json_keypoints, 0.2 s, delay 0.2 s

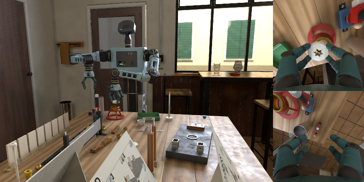R 400 -240 234, 0 0 -100, 41 -91 0, 59, tips 19 -38 131, 19 37 131, -19 38 131, -19 -38 131. L 441 -1 140, 0 1 -100, -32 -95 -1, 37, tips 19 26 131, 19 -27 131, -19 -27 131, -19 27 131. Base. Camera 1966 551 514, -95 -24 -18, -24 97 -1
{"right": {"points": [400.5, -239.6, 353.8, 384.1, -203.5, 233.8, 416.1, -275.7, 233.7], "thumb": [18.6, -37.8, 130.8], "index": [18.6, 37.4, 131.1], "middle": [-18.6, 37.8, 131.1], "ring": [-18.6, -38.0, 131.2]}, "left": {"points": [441.1, -2.2, 259.8, 432.0, -28.3, 139.5, 450.4, 26.1, 140.0], "thumb": [18.8, 26.3, 130.7], "index": [18.6, -27.3, 130.7], "middle": [-18.6, -27.0, 130.8], "ring": [-18.6, 26.8, 130.7]}, "base": [0.0, 0.0, 0.000]}

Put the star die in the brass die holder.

{"right": {"points": [400.4, -239.2, 354.0, 384.0, -203.0, 234.0, 416.0, -275.3, 233.9], "thumb": [18.6, -38.0, 130.9], "index": [18.6, 37.6, 131.2], "middle": [-18.6, 38.2, 131.1], "ring": [-18.6, -38.3, 131.2]}, "left": {"points": [432.3, -16.4, 241.4, 424.4, -36.5, 121.5, 439.5, 3.5, 121.4], "thumb": [18.5, 16.9, 128.3], "index": [18.6, -11.3, 126.8], "middle": [-18.6, -12.1, 126.8], "ring": [-18.6, 10.8, 126.2]}, "base": [0.0, -0.1, 0.000]}
